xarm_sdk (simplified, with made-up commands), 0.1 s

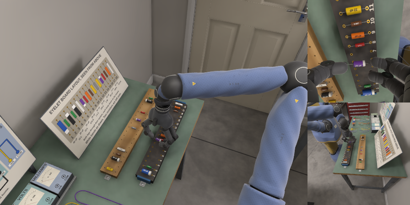R 514 -487 915, 1 21 -98, -98 20 3, 42, tips 0 -34 159, 15 33 161, -15 30 160. Base. Camera 232 147 1945, 28 -60 -75, -91 -42 0
arm.set_servo_cartesian([513.8, -487.5, 914.5, 178.2, 12.3, -101.7])
arm.set_gripper_position(237)
arm.move_thumb(0.0, -33.6, 159.0)
arm.move_index(15.2, 32.7, 160.5)
arm.move_middle(-15.2, 30.1, 159.7)
base.move(0.0, 0.0, 0.0)

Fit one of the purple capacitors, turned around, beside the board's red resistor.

arm.set_servo_cartesian([507.2, -489.7, 902.0, 178.4, 11.9, -95.6])
arm.set_gripper_position(214)
arm.move_thumb(0.0, -31.4, 158.5)
arm.move_index(15.2, 28.6, 159.1)
arm.move_middle(-15.2, 30.2, 159.6)
